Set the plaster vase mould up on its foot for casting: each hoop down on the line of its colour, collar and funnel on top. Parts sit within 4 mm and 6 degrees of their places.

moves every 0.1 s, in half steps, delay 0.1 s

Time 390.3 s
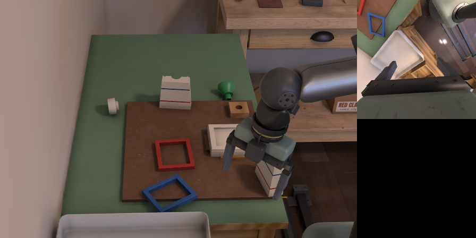C538 R539703448485599497582510443110e637643463

hold
B504500501
B513500505
B525500509
B538500513
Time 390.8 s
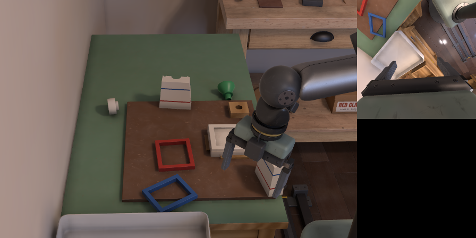C538 R539703449485599497582511444110e637643465

B548499517
B555498520
B559498521
B562497522
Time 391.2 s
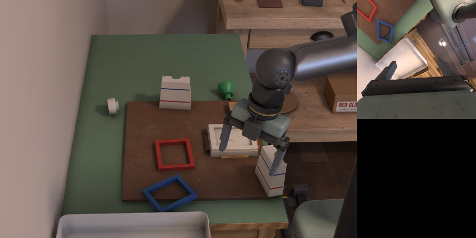C538 R539703467485599496585511448110e636643485

B561495521
B556494520
B549495518
B541495515
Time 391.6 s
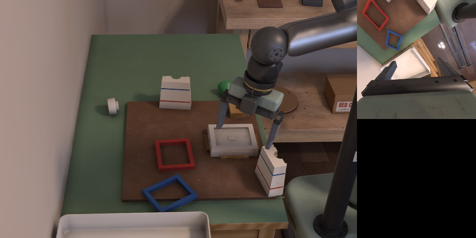C538 R540703487486599495588511454110e635643511

B530496511
B517498506
B506499502
hold
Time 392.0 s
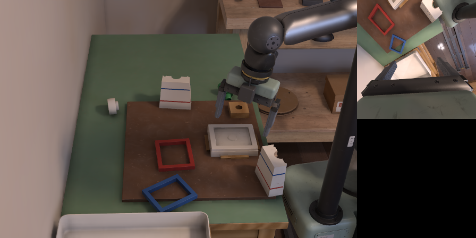C538 R540703496486599495589510456110e634643526

B500500500
B502499501
B504499501
B505500502
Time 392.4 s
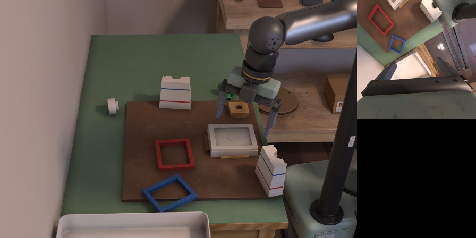C538 R540703495486599495589510457110e634643526

B505499502
B506499502
B507499502
B508498503
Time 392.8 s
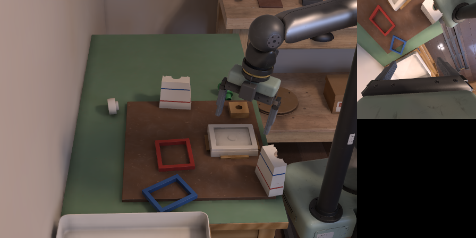C538 R540703497486599495590511457110e634643528

B508499503
B508499503
B509498503
B509498503
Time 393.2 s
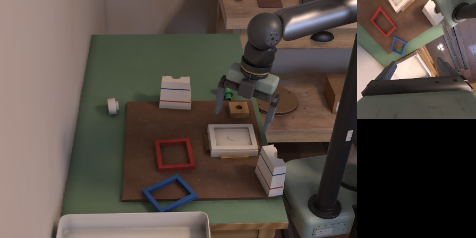C538 R540703500486599495590510458110e634643532

B510499503
B510499504
B510497504
B510498504
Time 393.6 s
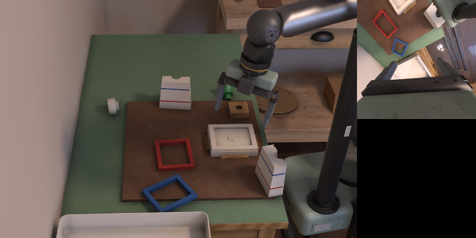C538 R540703504486599495591510459110e634643536

B511499504
B510498503
B510497503
B510498504
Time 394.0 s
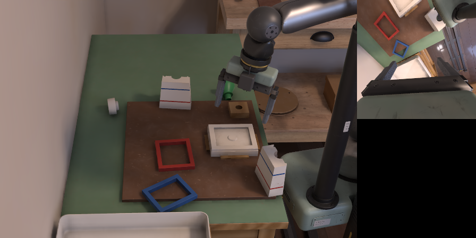C538 R540703507486599494591511460110e633643541

B510499504
B509498503
B509498503
B509498503
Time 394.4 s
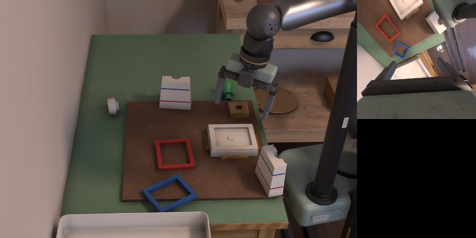C538 R541703511486599494591511461110e633643545

B508498503
B507498503
B507499503
B506499502
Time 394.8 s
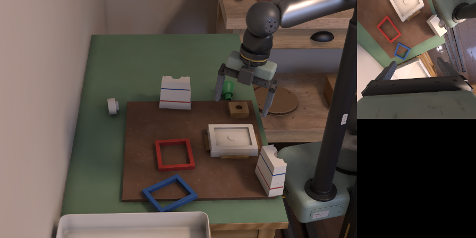C538 R541703513486599494592511462110e633643549

B505498501
B504499501
B504500502
B503500501
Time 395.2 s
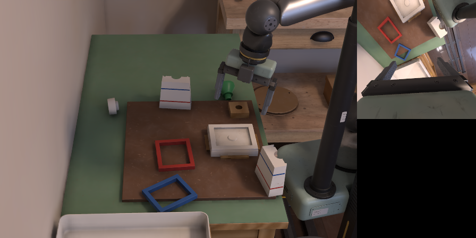C538 R541703515486599494592510462110e633643551

hold
B501499500
hold
hold
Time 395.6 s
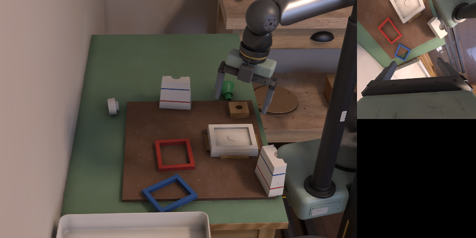C538 R541703516486599494592511462110e633643552

hold
hold
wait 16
R499500502
R494504515501498498500
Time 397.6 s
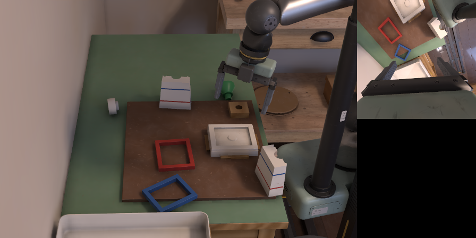C538 R541703516486599494592510462110e633643552

R487510532504496498500
R475518556508494496500
R466524576510492492500
R458528591511490491500
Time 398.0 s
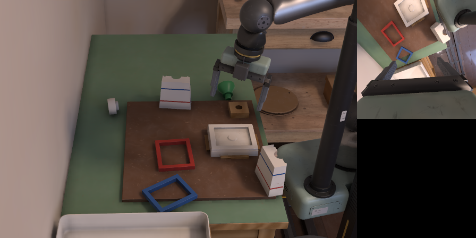C538 R538706523488599497593510465110e630643553

R458530598513490492500
R457530599515490493500
R456530601515490493500
R456530601515488493500
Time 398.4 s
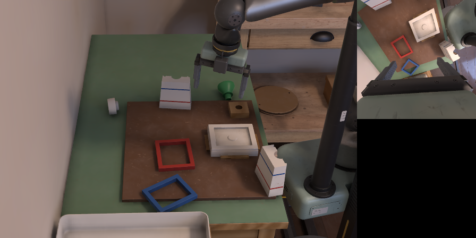C538 R528712544494600506596507473110e620644555

R456530601515488493500
R456530601515490493500
R455530603516490494500
R455528598515488496500
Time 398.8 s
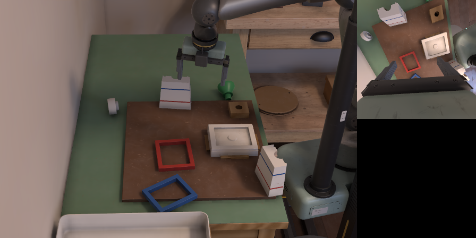C538 R519718563499599515598504481110e608646560

R458528595515488496500
R460528592515490496500
R462528586512490496500
R467526575511490498500
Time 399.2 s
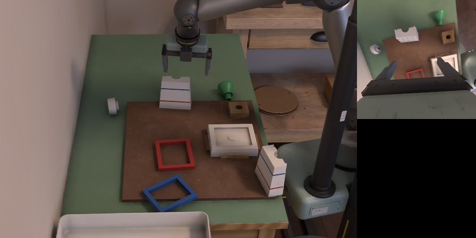C538 R508725587501596527600501491110e596651566

R474526562510492497500
R483522542507496497500
R490518525504498501500
R495508511
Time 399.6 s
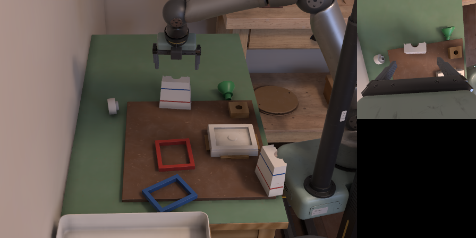C538 R502731601502594533600499497110e589655570

hold
R500500500
hold
hold
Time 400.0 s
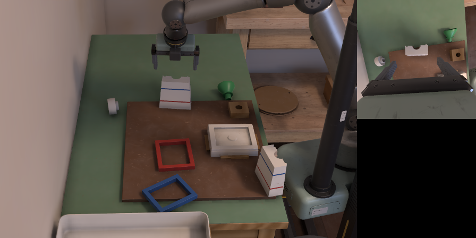C538 R502732602501594534600500497110e588655570

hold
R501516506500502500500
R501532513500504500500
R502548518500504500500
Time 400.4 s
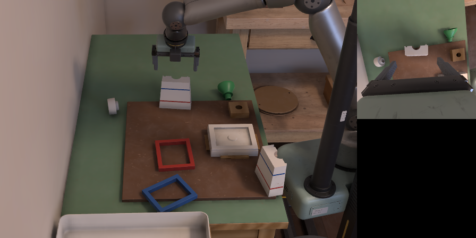C538 R502734603501594534600500496110e588655571

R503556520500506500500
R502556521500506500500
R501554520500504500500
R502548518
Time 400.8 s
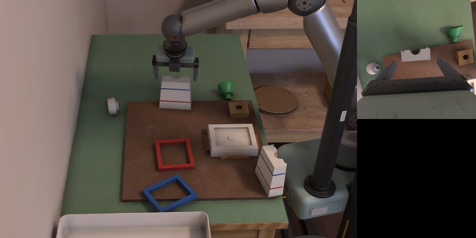C538 R502746608503594534600500492110e584658573

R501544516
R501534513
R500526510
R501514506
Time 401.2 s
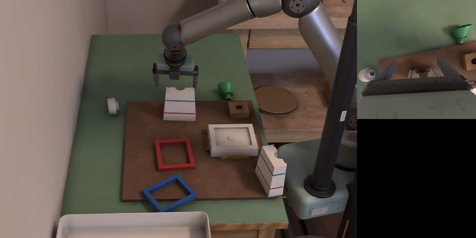C538 R502754611503594534600500492110e581661575

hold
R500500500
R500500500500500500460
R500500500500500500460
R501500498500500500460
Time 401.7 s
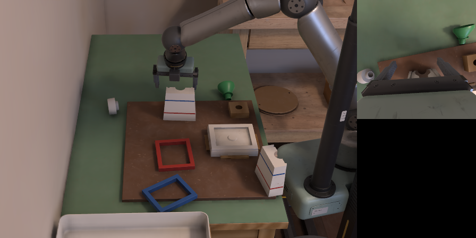C538 R502756611503594534600500492105e580661575

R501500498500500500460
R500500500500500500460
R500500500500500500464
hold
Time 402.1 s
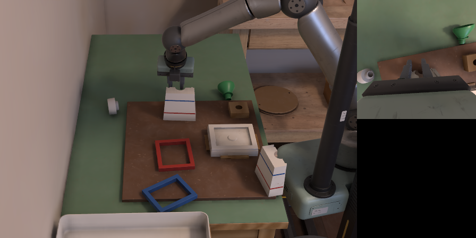C538 R502756611503594534600500492025e580661575

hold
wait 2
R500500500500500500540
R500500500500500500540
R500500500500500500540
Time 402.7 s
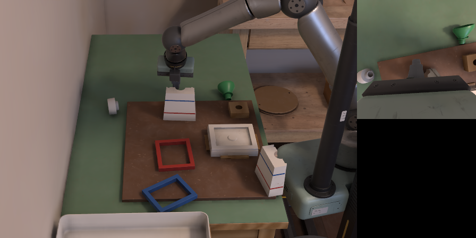C538 R502756611503594534600500492006e581661575

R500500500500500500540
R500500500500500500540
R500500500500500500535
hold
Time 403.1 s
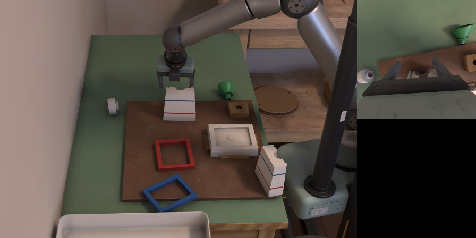C538 R502756611503594534600500492086e581661575

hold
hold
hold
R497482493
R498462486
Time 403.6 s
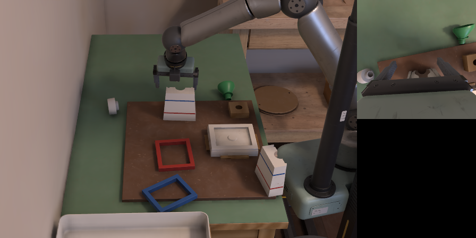C538 R502756611503594534600500492110e581661575

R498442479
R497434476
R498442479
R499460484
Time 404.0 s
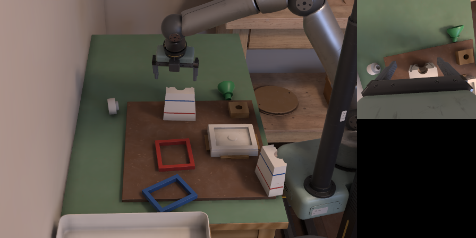C538 R502743607503594534600500492110e584658573

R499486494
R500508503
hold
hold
